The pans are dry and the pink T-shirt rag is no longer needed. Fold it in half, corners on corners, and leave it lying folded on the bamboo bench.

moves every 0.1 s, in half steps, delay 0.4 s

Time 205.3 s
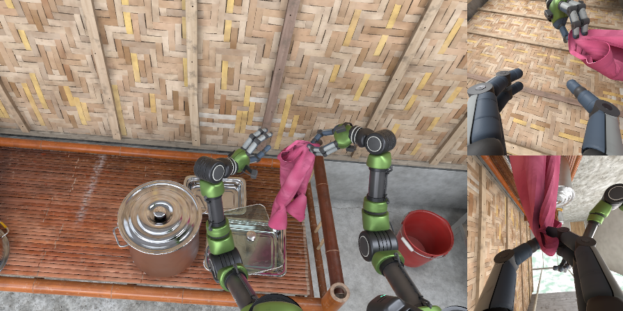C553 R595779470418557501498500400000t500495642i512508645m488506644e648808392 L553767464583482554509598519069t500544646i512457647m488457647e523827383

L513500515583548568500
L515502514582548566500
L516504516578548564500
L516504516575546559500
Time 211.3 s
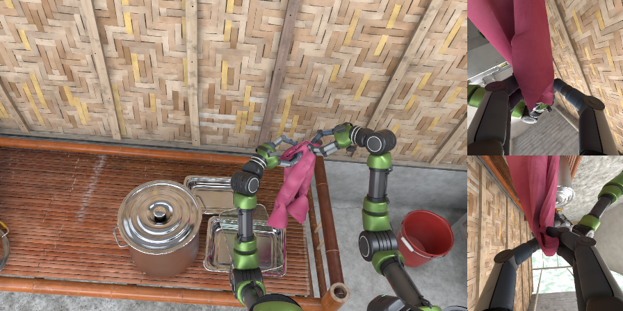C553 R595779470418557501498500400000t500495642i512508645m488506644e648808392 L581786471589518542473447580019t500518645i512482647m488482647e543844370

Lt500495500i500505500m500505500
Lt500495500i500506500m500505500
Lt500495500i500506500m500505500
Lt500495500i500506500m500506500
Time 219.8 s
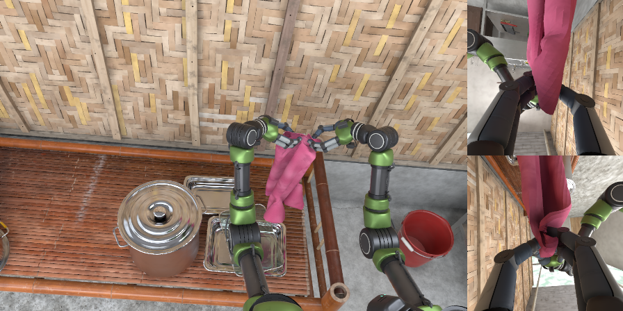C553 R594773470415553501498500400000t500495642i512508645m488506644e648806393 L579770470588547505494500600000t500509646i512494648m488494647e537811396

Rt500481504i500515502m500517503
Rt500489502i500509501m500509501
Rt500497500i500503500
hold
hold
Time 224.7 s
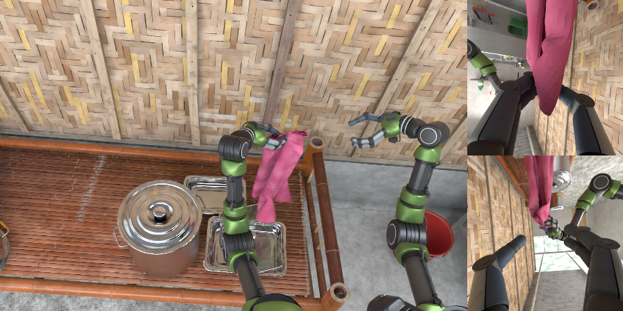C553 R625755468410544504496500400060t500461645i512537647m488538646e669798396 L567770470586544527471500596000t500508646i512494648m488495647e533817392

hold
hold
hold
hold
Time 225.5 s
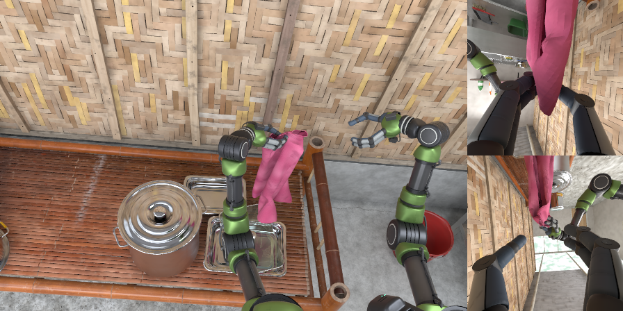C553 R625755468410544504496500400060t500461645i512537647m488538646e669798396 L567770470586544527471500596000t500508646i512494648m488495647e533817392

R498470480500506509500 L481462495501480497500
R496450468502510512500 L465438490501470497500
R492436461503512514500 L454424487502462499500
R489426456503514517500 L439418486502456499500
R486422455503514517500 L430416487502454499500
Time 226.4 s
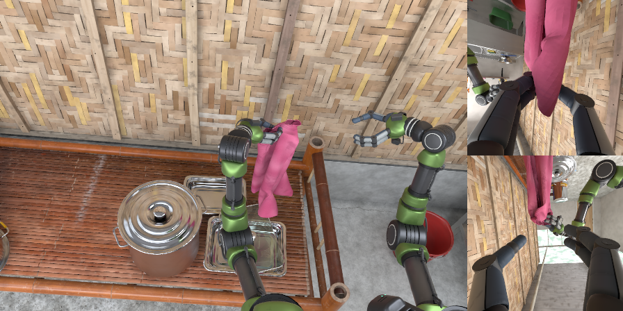C553 R623741460407534513486501401060t500461645i512537647m488538646e668799395 L555755469575542550444500583000t500508646i512494648m488495647e530811395

R462420450504510519500 L383438484503454498500
R457422453504508516500 L380442483503456498500
R452426456504508516500 L376448485504458500500
R446430457506508515500 L376452485504458500500
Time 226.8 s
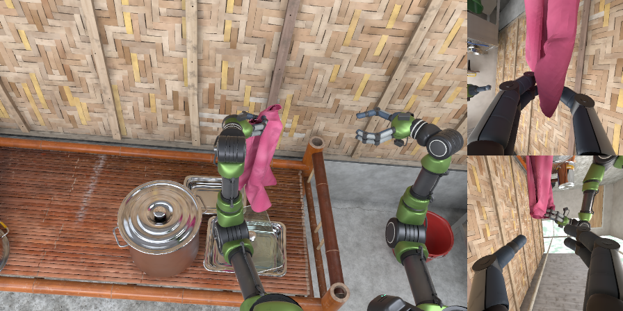C553 R619728453405525521478500402060t500461645i512537647m488538646e666795397 L540744468561541568426500567000t500508646i512494647m488495647e524803397

R443432457504508516500 L375456486506458499500
R441434458504508516500 L374460489505458497500
R440434459504508516500 L372464490505460497500
R435438459506508515500 L373468492503462498500
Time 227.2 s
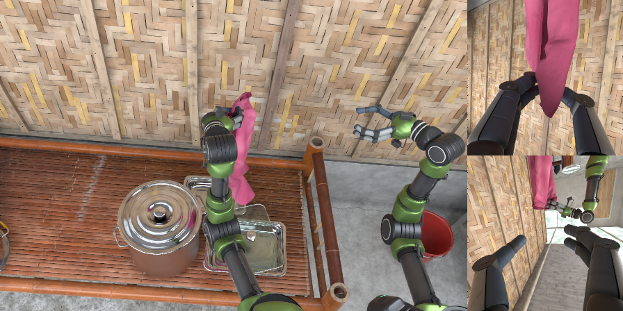C553 R611714445405514527472500404060t500461645i512537647m488538646e659790398 L516733466539538584410499543000t500508646i512494647m488495647e516796396

R431440459505508513500 L372470494504462500500
R429440460505508513500 L372474497504464500500
R426440459504506511500 L371478500504468500500
R423442461504506511500 L369482501505470501500
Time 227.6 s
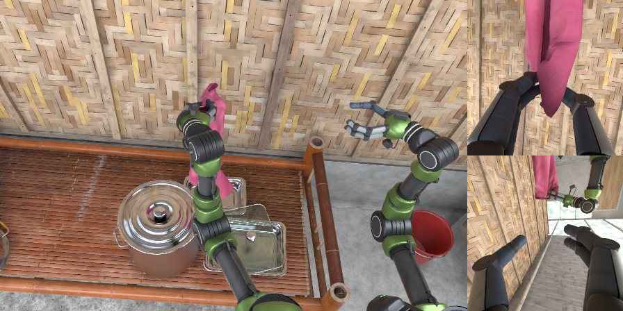C553 R600702438405504532468500405060t500461645i512537647m488538646e647785398 L493727465519536592402500520000t500508646i512494647m488495647e507791394

R418444461503504510500 L370484503506472503500
R414444462503504510500 L369486504508474502500
R409444462505504509500 L370488503508474502500
R405448462505504509500 L369490504507474501500
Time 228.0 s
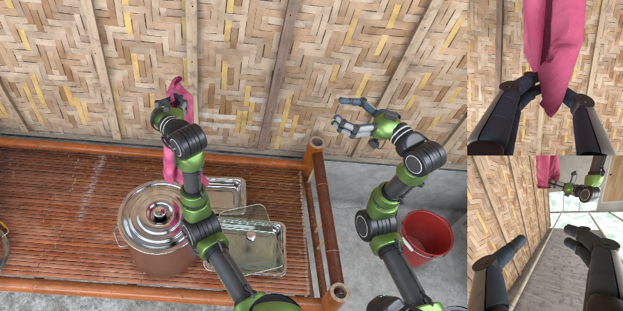C553 R588693433407498536464500407060t500461645i512538647m488538646e632779396 L472723465503534594400500503000t500508646i512494647m488495647e500786390

R398450462506506510500 L370490503508470502500
R393452462504506511500 L370490503508470502500
R386454461504506511500 L374492505508470502500i500525486
R381456462504504511500 L376492504508470502500
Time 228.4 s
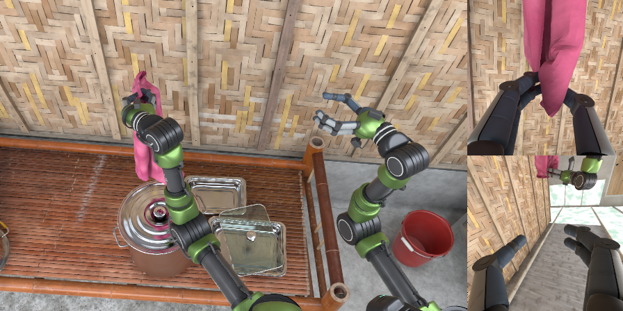C553 R573684427408492538462500408060t500461645i512538647m488538646e615773389 L449722466488530595401500487000t500508646i512494647m488495647e493783386

R377460462 L386496505508474502500
R375464463504502507500 L393496506509478504500
R374468464504502507500 L403496507510482506500
R372472465 L411498509510484506500
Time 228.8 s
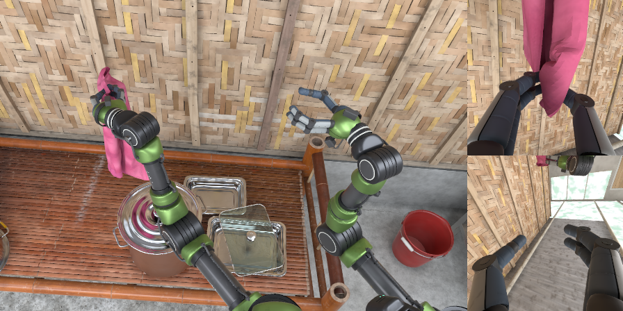C553 R553675421410485540459500409060t500461645i512538647m488538646e597769377 L425721467472526592404500471000t500508646i512494647m488495647e488776383

R371476468503500505500 L418496510510486506500
R370482470503500505500 L426498512510486506500
R374484473503500505500 L436496513510486506500
R379488474503500505500 L446498515510486506500
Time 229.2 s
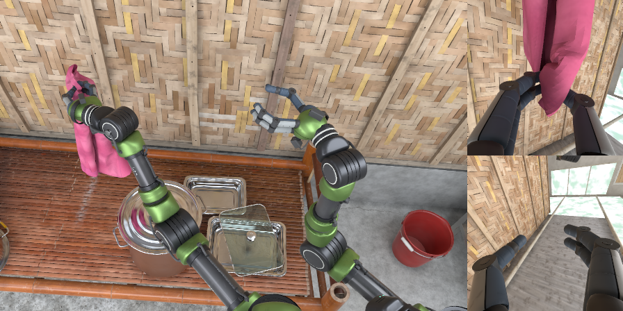C553 R528669415411480541458500409060t500461645i512538647m488538646e585764364 L403720469458520589409500458000t500508645i512494647m488495647e485769381

R399490477503500505500 L459496512509488504500
R423494482 L473498509506492503500
R456496488 L489496501504494502500
hold
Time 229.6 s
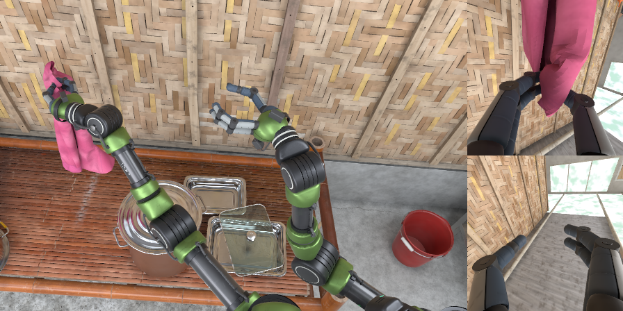C553 R505666410411478541458500409060t500461645i512538647m488538646e578757353 L390720472451514586413500450000t500508645i512494647m488495647e484758379

R498498497 L506498494
hold
hold
hold
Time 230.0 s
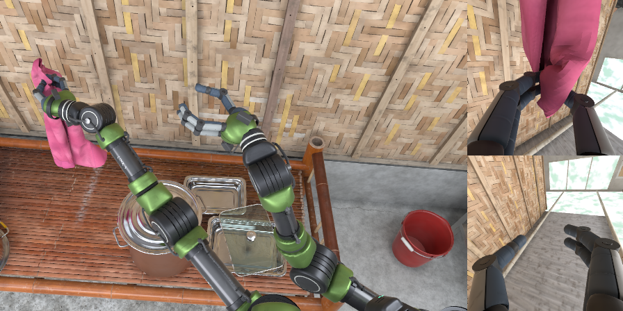C553 R494665408412476541458500409060t500461645i512538647m488538646e577752348 L386720473448511584415500447000t500508645i512495647m488495647e486748378

hold
R507498496
R508498498
R508498498
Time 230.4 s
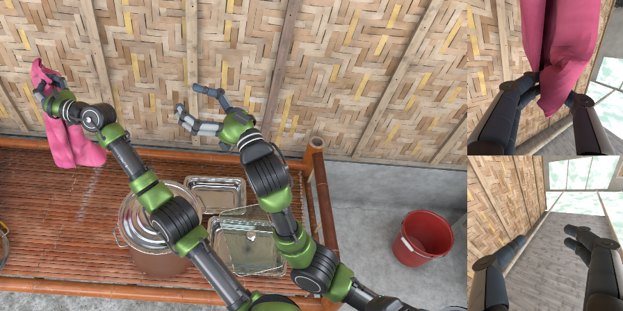C553 R494665408412476541458500409060t500461645i512538647m488538646e577752348 L386720474447511584415500447000t500508645i512494647m488495647e486748378

hold
hold
hold
hold
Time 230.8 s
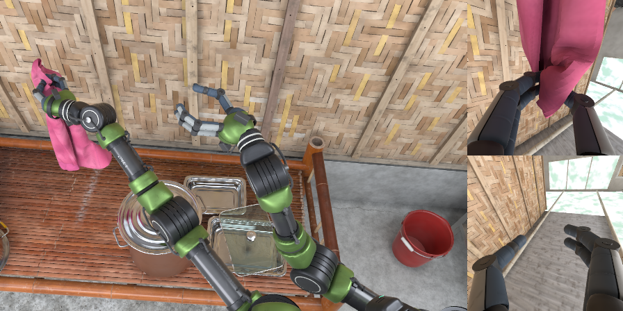C553 R495665408412476541458500409060t500461645i512538647m488538646e577752348 L386720473447511584415500447000t500508645i512495647m488495647e486748378

hold
hold
hold
hold
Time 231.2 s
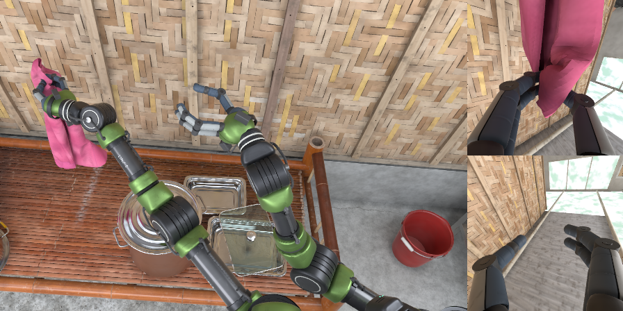C553 R495665408412476541458500409060t500461645i512538647m488538646e577752348 L386720473447511584415500447000t500508645i512494647m488495647e486748378

hold
hold
hold
hold
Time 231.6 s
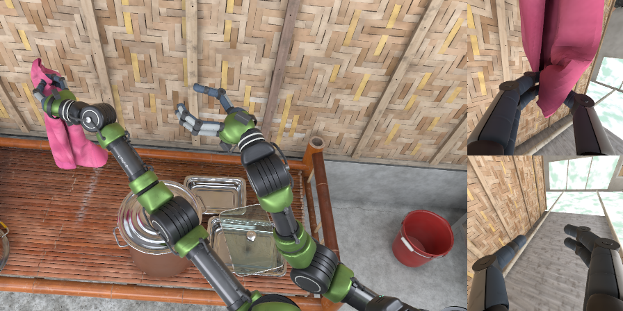C553 R495665408412476541458500409060t500461645i512538647m488538646e577752348 L386720473447511584415500447000t500508645i512494647m488495647e486748378

hold
hold
hold
hold
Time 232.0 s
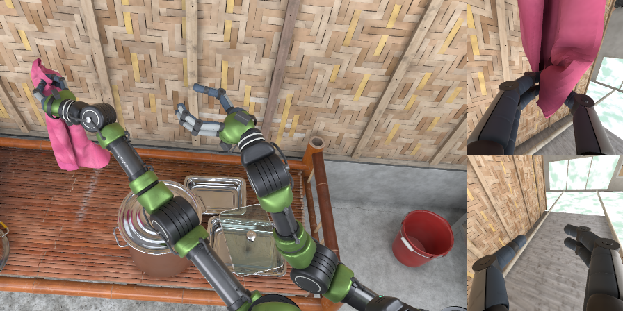C553 R495665408412476541458500409060t500461645i512538647m488538646e577752348 L386720473447511584415500447000t500508645i512494647m488495647e486748378

hold
hold
hold
hold
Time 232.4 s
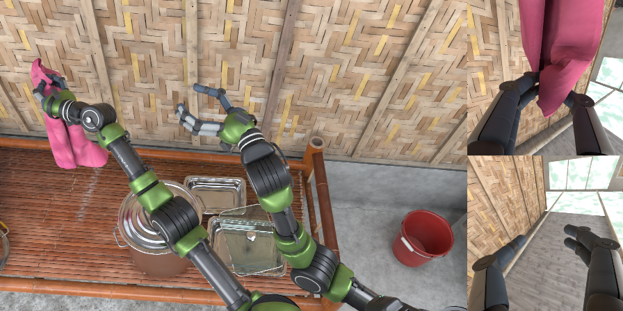C553 R495665408412476541458500409060t500461645i512538647m488538646e577752348 L386720473447511584415500447000t500508645i512494647m488495647e486748378

hold
hold
hold
hold
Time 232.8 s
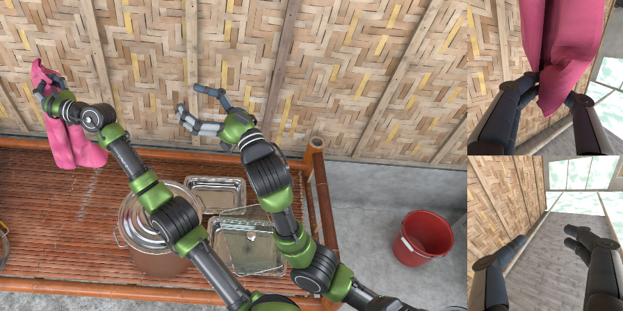C553 R495665408412476541458500409060t500461645i512538647m488538646e577752348 L386720473447511584415500447000t500508645i512495647m488495647e486748378

hold
hold
hold
hold
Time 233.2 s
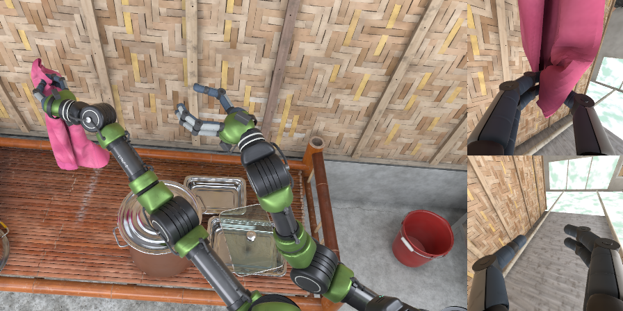C553 R495665408412476541458500409060t500461645i512538647m488538646e577752348 L386720473447511584415500447000t500508645i512494647m488495647e486748378

hold
hold
hold
R504500495 L506500494
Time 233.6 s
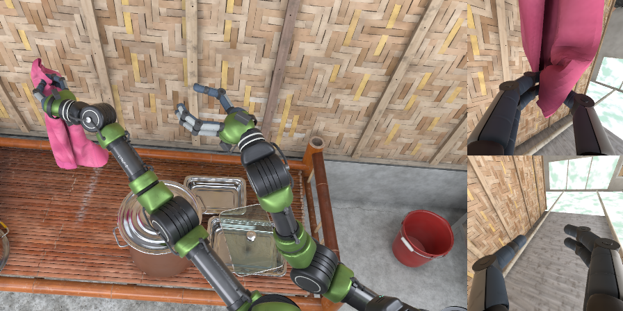C553 R495665408412476541458500409060t500461645i512538647m488538646e577752348 L386720473447511584415500447000t500508645i512495647m488495647e486748378

R504506495e501506502 L506506494e499506498
R504516495e501514502 L506514494e499514498
R502526496e501524502 L505524493e499522498
R503534498e501532502 L505532493e499530498
R503540498e501540502 L505540493e499540498
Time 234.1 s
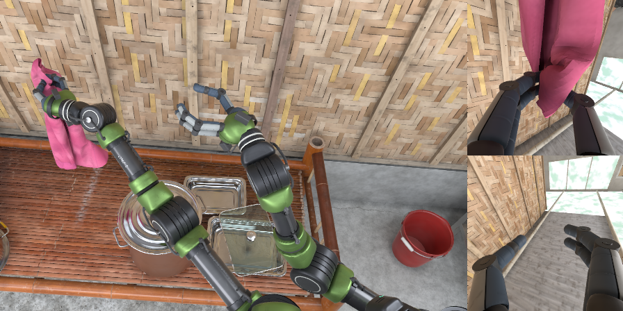C553 R495665408412476541458500409060t500461645i512538647m488538646e577752348 L386721473447511584415500447000t500508645i512494647m488495647e486749378

R503548498e501548502 L506548494e498554501
R502556496e499556503 L506556494e495570503
R502556496e499558503 L506556494e495570503
R502552496e499552503 L506552494e497560502
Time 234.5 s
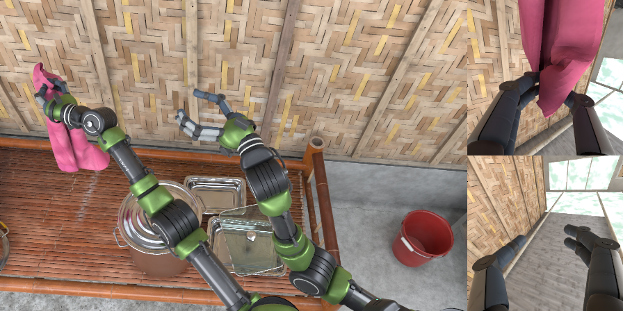C553 R495672408412476541458500409060t500461645i512538647m488538646e577758348 L386727473447511584415500447000t500508645i512494647m488495647e486754378

R504546495e501546502 L506544494e499548498
R506544494e501546502 L505544493e499546498
R506544494e501544502 L506542494e499542498
R502540496e503540501 L504540495e501536497
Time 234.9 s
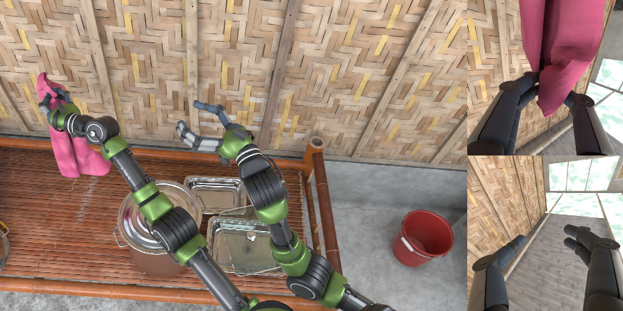C553 R494681408412476541458500409060t500461645i512538647m488538646e576768349 L386736473447511584415500447000t500508645i512494647m488495647e485766378

R503540498e501538502 L504540495e501536497
R503540498e503540501 L504540495e501538497
R505540497e503540501 L505538493e501538497
R502544496e503544501 L506542494e499544498
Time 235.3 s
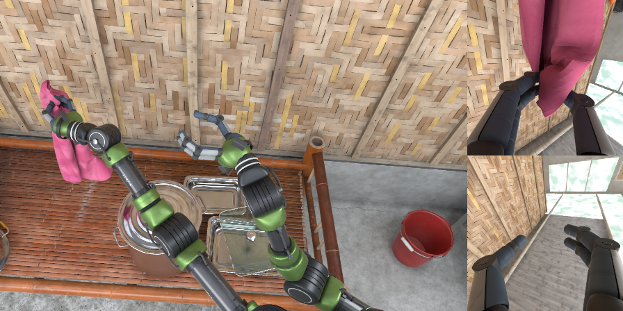C553 R495689408412476541458500409060t500461645i512538647m488538646e576776348 L386744473447511584415500447000t500508645i512495647m488495647e485774378

R502546496e501546502 L506544494e499546498
R502544496e501544502 L504544495e499542498
R502540496e503540501 L504540495e501536497
R504540495e503540501 L504540495e501538497
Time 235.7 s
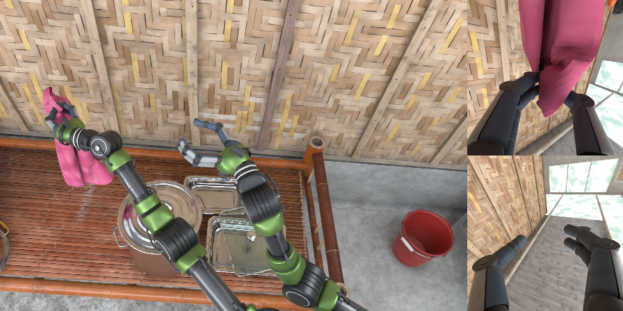C553 R495697408412476541458500409060t500461645i512538647m488538646e576784349 L386752473447511584415500447000t500508645i512494647m488495647e485781378

R504542495e501544502 L505542493e499544498
R505546497e501546502 L506544494e499546498
R503548498e501546502 L504546495e499546498
R503544498e501544502 L504542495e499542498
